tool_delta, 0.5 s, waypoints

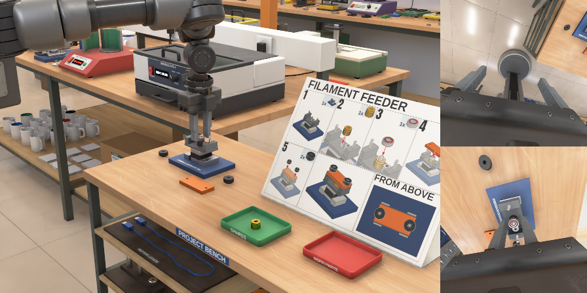R -55 508 1402, 0 100 0, 75 0 66, 31. L -460 263 1510, 0 100 0, 73 0 -68, 110. Base. Camera 596, 0 36 93, 100 1 0

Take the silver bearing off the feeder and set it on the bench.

R500500491500499499470 L500500500 B500500500
